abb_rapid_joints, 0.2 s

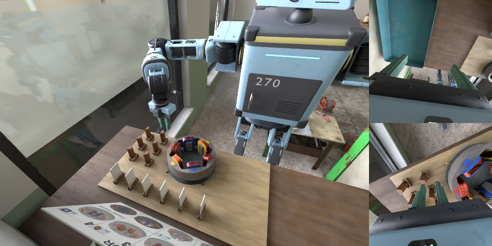R joints 80 88 -76 121 -95 83 -136, 333 -439 982, -1 0 -100, 18 98 0, 25. L joints 116 45 -77 70 -88 115 -154, 530 371 1229, 0 0 -100, 0 -100 0, 110. Torso joints 498. Base. Camera 840 -101 1474, -71 -33 -63, -39 92 -5
T_ROB_R: MoveAbsJ [79.8,87.5,-76.2,121.0,-95.1,83.2,-136.1], vmax, fine, tool0;
T_ROB_R: g_MoveTo 24.6;
T_ROB_L: MoveAbsJ [115.9,45.4,-76.6,70.2,-88.2,114.8,-153.7], vmax, fine, tool0;
T_ROB_L: g_MoveTo 110.0;
Set_torso [497.9];
Set_base [0.0,0.0,0.0];

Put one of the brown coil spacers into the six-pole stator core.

T_ROB_R: MoveAbsJ [78.3,88.9,-76.8,118.9,-95.7,81.1,-148.5], vmax, fine, tool0;
T_ROB_L: MoveAbsJ [115.9,45.4,-76.6,70.1,-88.3,114.8,-153.8], vmax, fine, tool0;
Set_base [0.1,0.0,0.0];
